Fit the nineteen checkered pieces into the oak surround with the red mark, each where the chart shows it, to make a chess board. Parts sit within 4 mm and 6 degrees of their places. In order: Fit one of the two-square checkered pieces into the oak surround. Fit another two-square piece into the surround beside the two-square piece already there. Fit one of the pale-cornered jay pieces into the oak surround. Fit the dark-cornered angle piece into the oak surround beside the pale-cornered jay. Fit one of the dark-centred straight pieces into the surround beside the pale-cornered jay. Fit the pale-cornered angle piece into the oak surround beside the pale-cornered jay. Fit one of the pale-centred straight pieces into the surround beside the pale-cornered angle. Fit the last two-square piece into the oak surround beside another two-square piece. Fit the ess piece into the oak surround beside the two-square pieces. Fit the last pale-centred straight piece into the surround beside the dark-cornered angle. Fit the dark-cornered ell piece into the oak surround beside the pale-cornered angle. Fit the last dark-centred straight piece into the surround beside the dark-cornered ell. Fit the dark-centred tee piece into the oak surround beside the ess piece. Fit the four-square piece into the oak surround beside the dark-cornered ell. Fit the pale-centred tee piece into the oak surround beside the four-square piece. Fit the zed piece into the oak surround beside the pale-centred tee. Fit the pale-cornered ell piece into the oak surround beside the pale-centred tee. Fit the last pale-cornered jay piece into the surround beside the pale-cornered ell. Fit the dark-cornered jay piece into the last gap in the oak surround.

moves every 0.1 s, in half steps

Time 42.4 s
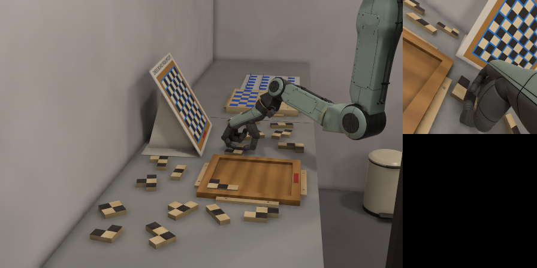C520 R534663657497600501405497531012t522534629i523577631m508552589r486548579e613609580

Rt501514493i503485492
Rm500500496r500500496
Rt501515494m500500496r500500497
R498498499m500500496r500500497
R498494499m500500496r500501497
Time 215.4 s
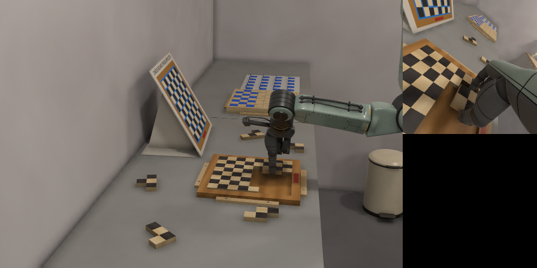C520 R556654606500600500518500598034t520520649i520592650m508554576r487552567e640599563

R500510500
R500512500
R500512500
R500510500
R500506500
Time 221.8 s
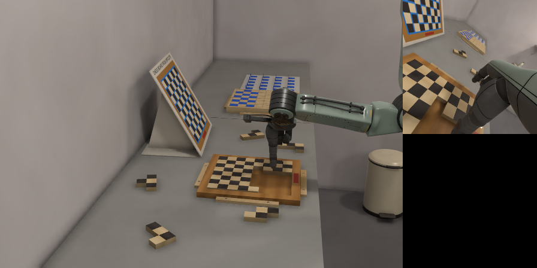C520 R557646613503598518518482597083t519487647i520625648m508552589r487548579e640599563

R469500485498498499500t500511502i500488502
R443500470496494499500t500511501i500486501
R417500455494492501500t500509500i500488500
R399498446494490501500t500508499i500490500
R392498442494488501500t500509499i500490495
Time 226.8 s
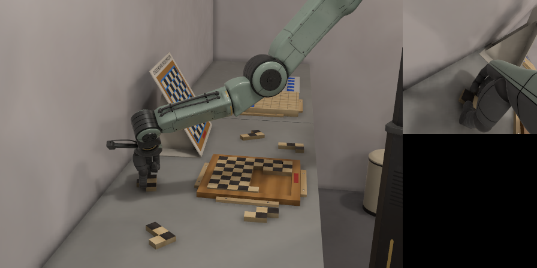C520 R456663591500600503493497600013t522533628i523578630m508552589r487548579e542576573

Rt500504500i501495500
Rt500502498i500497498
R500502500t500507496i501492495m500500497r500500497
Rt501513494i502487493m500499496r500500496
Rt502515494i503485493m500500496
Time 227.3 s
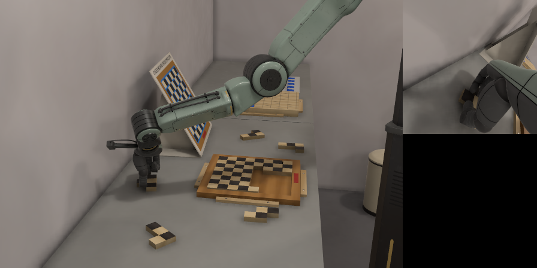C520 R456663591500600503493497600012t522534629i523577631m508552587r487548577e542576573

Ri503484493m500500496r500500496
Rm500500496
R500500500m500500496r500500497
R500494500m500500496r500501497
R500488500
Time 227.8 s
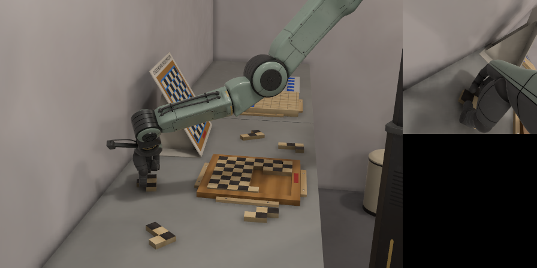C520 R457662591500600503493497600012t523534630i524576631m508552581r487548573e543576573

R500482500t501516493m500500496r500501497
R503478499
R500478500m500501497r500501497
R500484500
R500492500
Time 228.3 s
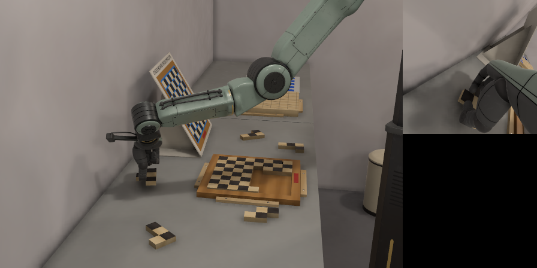C520 R457657591500600503493497600012t523534630i524576631m508553576r487550568e545578574

Rr500501499
hold
hold
B498500500
B490500500
B479500500
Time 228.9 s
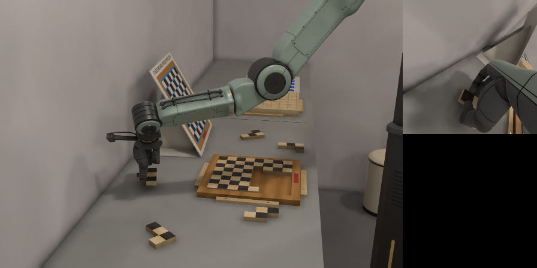C520 R457657590500600503493497600012t523534630i524576631m508553576r487551567e546578573

B468500500
B459500500
B452500500
B447500500
B444500500
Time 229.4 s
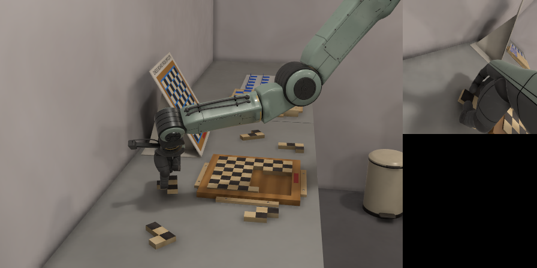C520 R476657575500600503493497600012t523534630i524576631m508553576r487551567e564578557

B443500500
B444500500
B448500500
B454500500
B461500500
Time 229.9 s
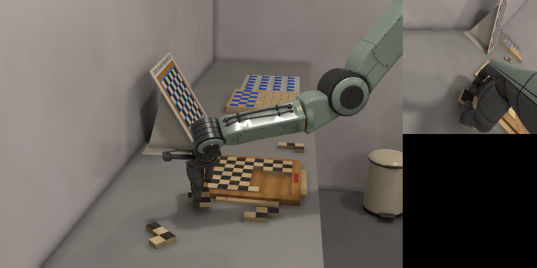C520 R496656557500600504493496600012t523534630i524576631m508553576r487551567e586578538

B471500500
B481500500
B492500500
hold
hold
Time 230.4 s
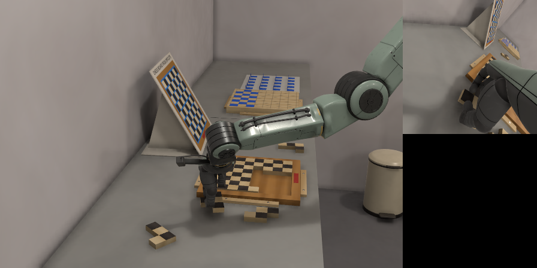C520 R505657549500600504493496600012t523534630i524576631m508553576r487551567e593578532

R503490507500492500500
R511476509500482500500
R520476518500470500500
R524482525500462500500
R525488531500454500500
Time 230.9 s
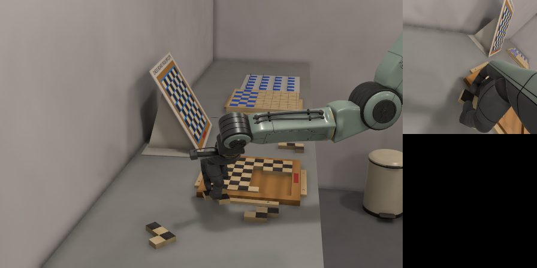C520 R508652553499600503472497596012t523534630i524576631m508553576r487551567e605587536

R529494536498446499500
R533500538498440499500
R534500536499442502500
R532500535499444502500
R529500533499448502500
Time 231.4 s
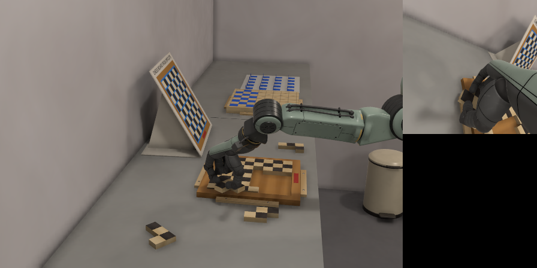C520 R515651562499600502430498571012t523534630i524576631m508553576r487551567e628596544

R525500531499452502500
R524502530500454500500
R524502530500454500500
R526500529500454500500
R524498530500454500500
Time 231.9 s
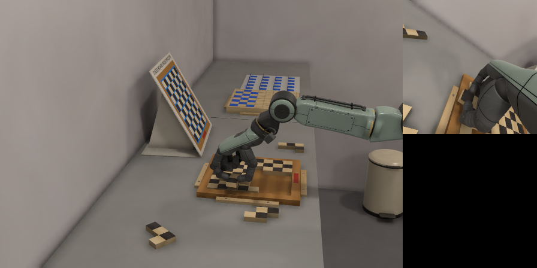C520 R522652571498600500405498532012t523534630i524576631m508553576r487551567e638598548

R524500530500456500500
R524502530500456500500
R525502528500454500500
R525500531500452500500
R526498534498448499500
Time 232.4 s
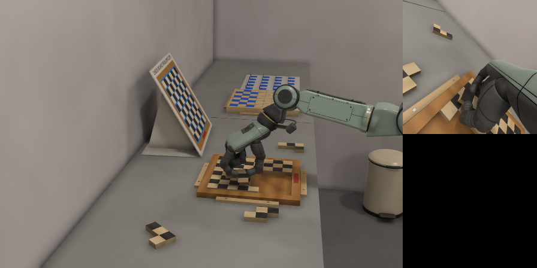C520 R530652580497600500401497484012t523534630i524576631m508553576r487551567e638598552

R528498535499446497500
R531500537501442498500
R533502541501436498500
R535500542499432497500
R535500545499432497500
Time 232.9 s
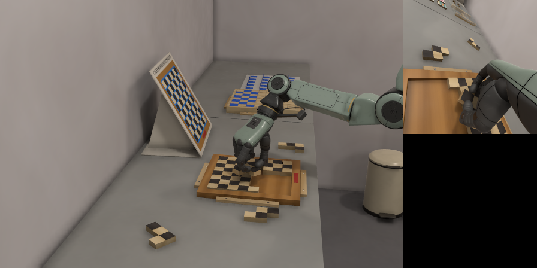C520 R537651589497600499422497437012t523534630i524576631m508553576r487551567e628594564

R535500545501432496500
R536500543501430496500
R533504538501438496500
R525510531501452496500
R516514520502468497500
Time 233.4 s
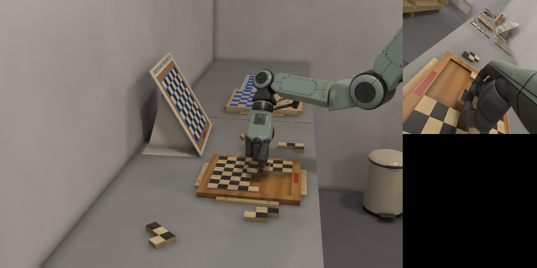C520 R547652600499600498472498404012t523534630i524576631m508553576r487551567e615585578

R509518508501484498500
R504514501501494498500
hold
R500500500
hold
hold
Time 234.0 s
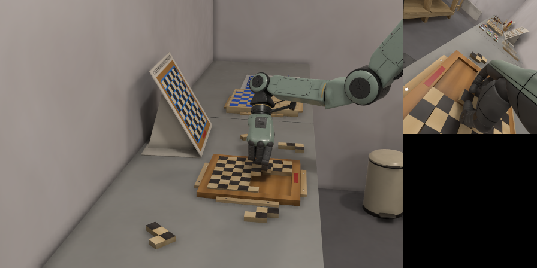C520 R548655602500600498483498401012t523534630i524576631m508553576r487551567e613584579

R503502499
R507506497501500498500
R505506496
hold
hold
R500500500
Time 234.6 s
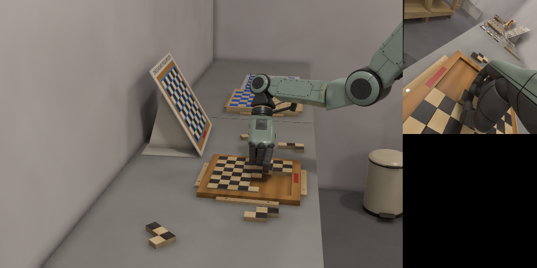C520 R549656601501600499483499401012t523534630i524576631m508553576r487551567e613584579

R500502500
R498506499
R498510499
R500514500
R502514501
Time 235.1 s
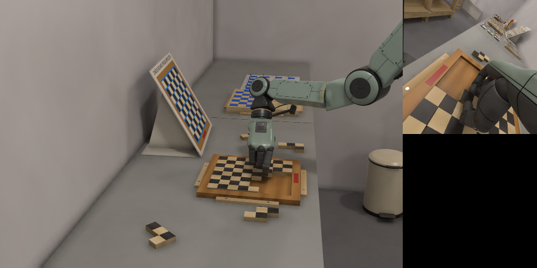C520 R549659601501600499483499401012t523534630i524576631m508553576r487551567e613584579

R499508504
R498502506500502500500
R497500505
hold
hold
Rt501513494i502489495
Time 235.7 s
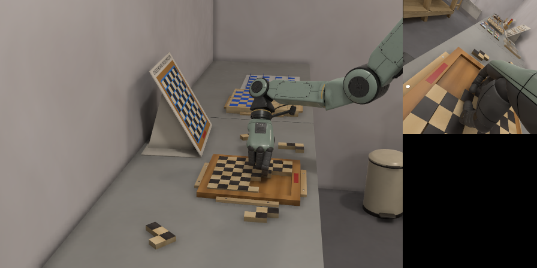C520 R549660602501600499482499402012t523534630i524576631m508553576r487551567e612583580

Rt500504498i500496498
R499500502t500499500i500501500
hold
R499500502t500498500i500501500
Rt500498500i500501500
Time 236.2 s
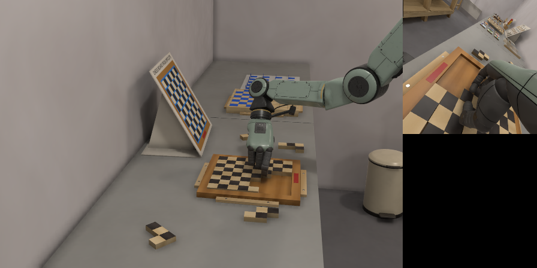C520 R548660602501600499483499402014t523533630i524577631m508553576r487551567e612583580

Rt500496500i500503500
Rt500495500i499507500m500499504r500499504
Rt500497499i499505499m500499508r500498506
Rt499500499m500498509r500499506
Rm500500508r500499507
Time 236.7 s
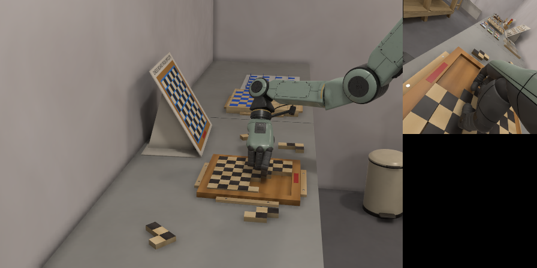C520 R549660602501600499483499402020t522528629i523583631m508552585r487550573e612583580

Rm500501505r500499506
Rt500501500m500501503r500499505
Rm500500502
R500496500
R500486500500502500500
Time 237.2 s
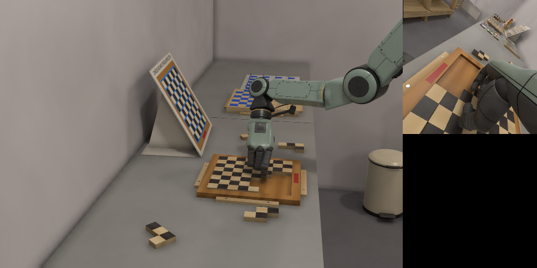C520 R549659602501600499482499402019t522529629i523583631m508552589r487548579e612583580

R499474497500506500500
R499466487500518500500
R496464476500532500500
R491476466499548502500
R490492457499560502500
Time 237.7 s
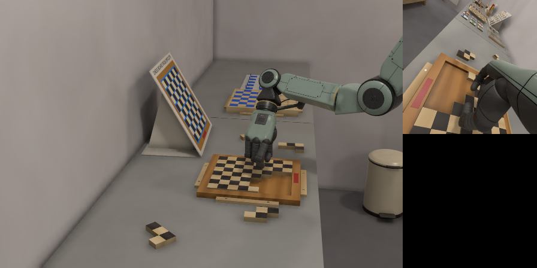C520 R547651596500600499454499411019t522529629i523583630m508552589r487548579e620589573

R490500453499566502500
R490500450499570502500
R488500449499570502500
R490502450499570502500
R491502456499564502500
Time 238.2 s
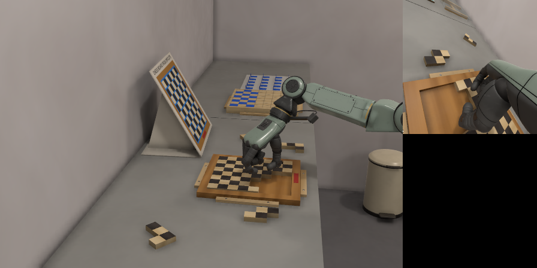C520 R544651583500600498409499458019t522529629i523583630m508552589r487548579e639597555

R491500458501560503500
R490500460502554501500
R492502464502550501500
R493502467501548503500
R493500467501544503500
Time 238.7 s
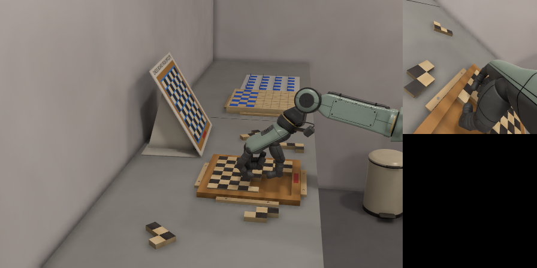C520 R542651573499600499400499506019t522529629i523583630m508552589r487548579e652599545

R492500468502542501500
R492500471502542501500
R494500470499542502500
R492500468499542502500
R491500470500542500500
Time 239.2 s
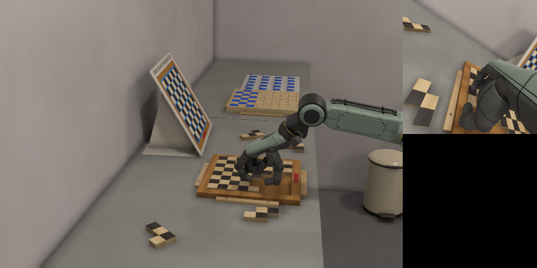C520 R540651566498600500409498541019t522529629i523583630m508552589r487548579e656599544

R492500468500544500500
R491500466500548500500
R491500466500550500500
R490500465500552500500
R490500460500556500500
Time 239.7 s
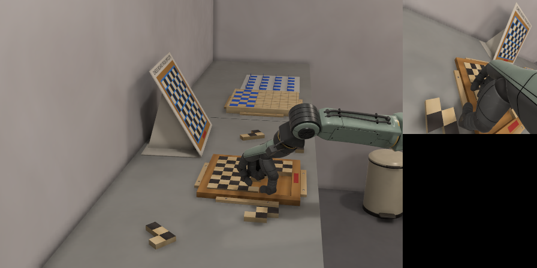C520 R538651556497600502442497581019t522529629i523583630m508552589r487548579e647599543

R489500455501562498500
R488500452499566497500
R486502452499568497500
R486510455499564497500
R490518460499554497500
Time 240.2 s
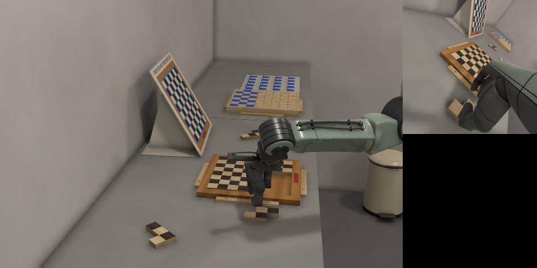C520 R534653543499600504499496600019t522529629i523583630m508552589r487548579e624594535

R494524472499538497500
R495522485498524499500
R499512494498512499500
hold
hold
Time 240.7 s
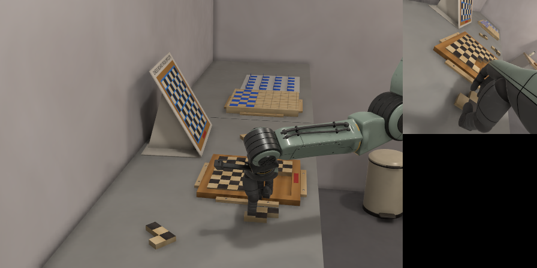C520 R534656540500600504515496599019t522529629i523583630m508552589r487548579e615591532

hold
hold
R500502500
R501502498
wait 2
R502502501
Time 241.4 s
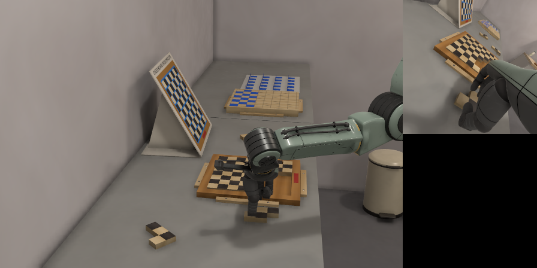C520 R534657540500600504515496599019t522529629i523583630m508552589r487548579e615591532

R502510501
R500520500498500499500
R500522500
R500520500t500501500i500498500
R500514500
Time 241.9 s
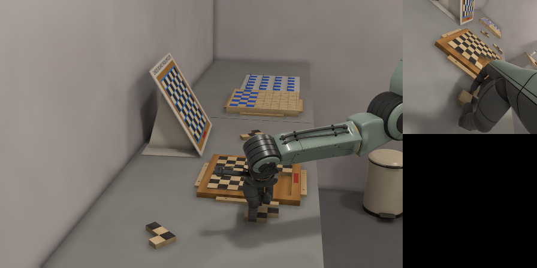C520 R534661540501600503515497599019t522530629i523583630m508552589r487548579e614590532

R500508500t501505498i501495498m500500498r500500498
R500504500t500501500i500499500m500500501r500500501
Rt500503499i500496499m500500499r500500499
Rt500499501i500502501m500500501r500500501
Ri500499501
Rt500503501i500497501r500500501
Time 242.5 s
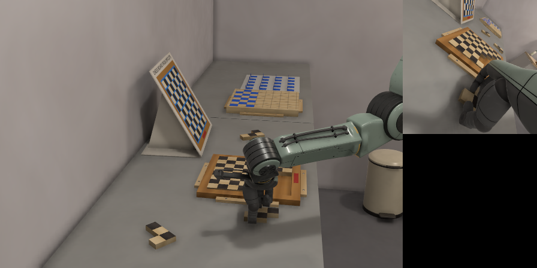C520 R534663540501600503515497599015t522532628i523580630m508552589r487548579e614590532

R500500500t500504500
Rt500504500i501495500
Rt500501499i500497499
Rt500507497i501492496m500500497r500500498
Rt501513494i502487493m500500496r500500496
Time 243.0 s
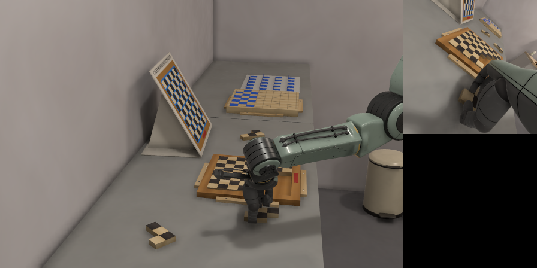C520 R534663540501600503515497599012t522534629i523577631m508552588r487549578e614590532

Rt502515494i503486493
Rt502516493i503485492m500500496r500500496
Rm500500496r500500497
R500500500m500500496r500500497
R500494500m500500496r500501497
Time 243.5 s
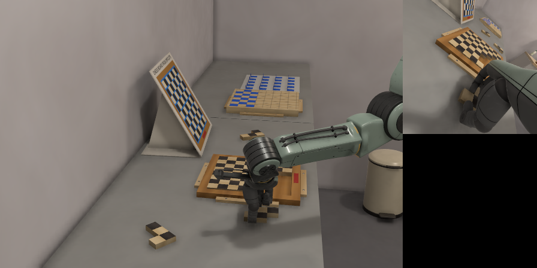C520 R534662540501600503515497599012t522534629i524577631m508552581r487549573e614590532

R500488500
R500482500m500500496r500501497
R500478500
R500478500m500501498r500501497
R502484501
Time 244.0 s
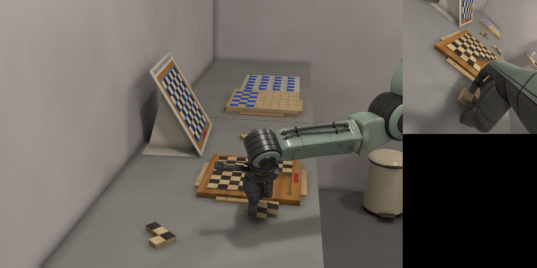C520 R534657540501600503515497599012t523534629i524577631m508553577r487550568e615591532

hold
R500498500m500501499r500501499
hold
hold
R508490510
R518482524499500497500
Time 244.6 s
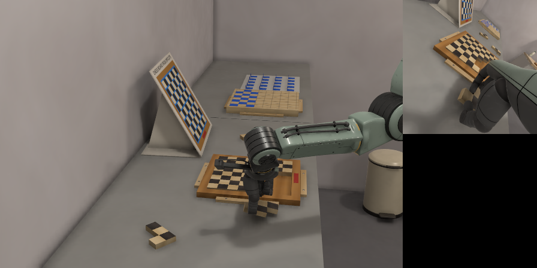C520 R535656540501600503515497599012t523534629i524577631m508554576r487551567e616591532

R535478545497502493500
R552476563497502491500
R564486578496502488500
R570496586497502486500
R572500590497502486500
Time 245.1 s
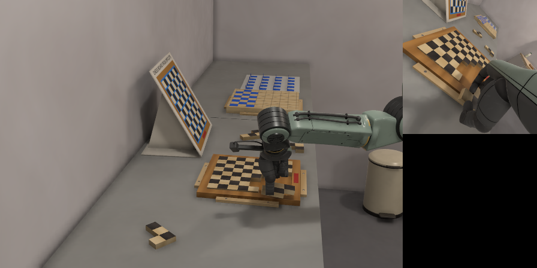C520 R549651558510600499516499599012t523534629i524577631m508554576r487551567e628596540

R572500590497504486500
R566502581498504489500
R557506570498502489500
R539508550
R524510530502500494500
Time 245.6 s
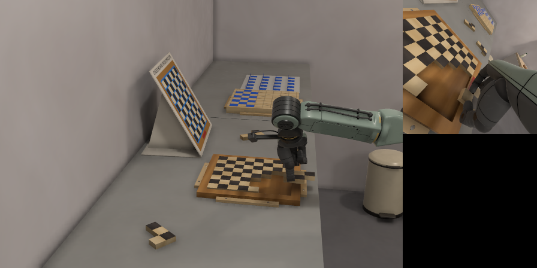C520 R565652577519598495518502598012t523534629i524577631m508554576r487551567e639598545

hold
R501502503
hold
hold
hold
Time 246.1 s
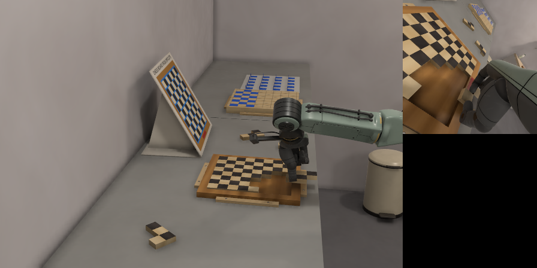C520 R568653580521598496518500598012t523534629i524577631m508554576r487551567e640598545

B508500500
B522500500
B534500500
B540500500
B539500501
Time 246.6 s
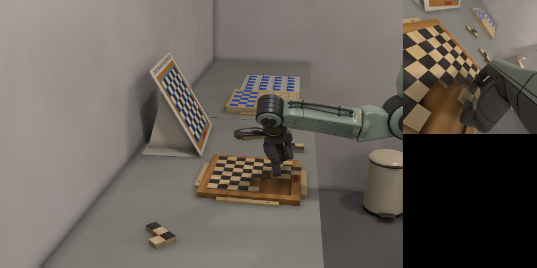C520 R556653590521598496518500598012t523534629i524577631m508554576r487551567e630598553

B530500501
B515500500
hold
hold
hold
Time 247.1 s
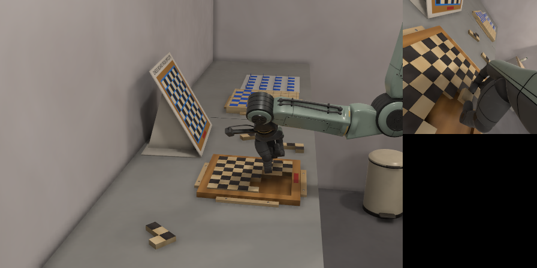C520 R552653593521598496518500598012t523534629i524577631m508554576r487551567e624598559

hold
R498510503
R503516499500502500500
R505512496
R502506497
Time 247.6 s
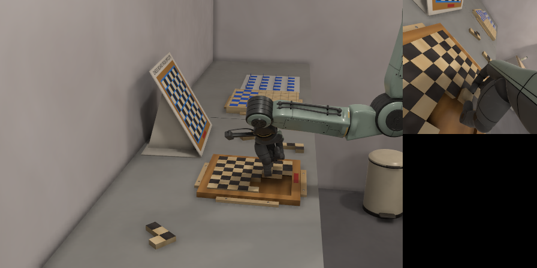C520 R552656593521598496519500598012t523534629i524577631m508554576r487551567e624598559

hold
hold
R499500502
hold
hold
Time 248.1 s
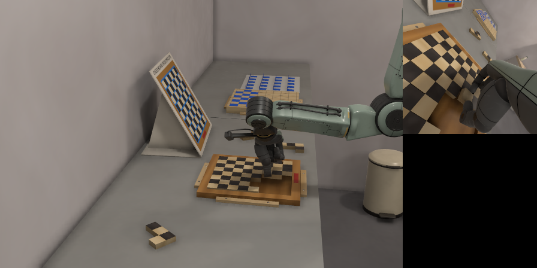C520 R552656593521598496519500598012t523534629i524577631m508554576r487551567e624598559

hold
R499500502
R498500503498500499500
hold
hold
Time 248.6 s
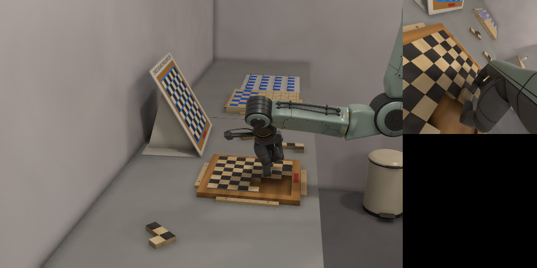C520 R552656594521598495519501598012t523534629i524577631m508554576r487551567e624598559

R500500500
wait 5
R499498502
hold
R500500500
Ri502485493
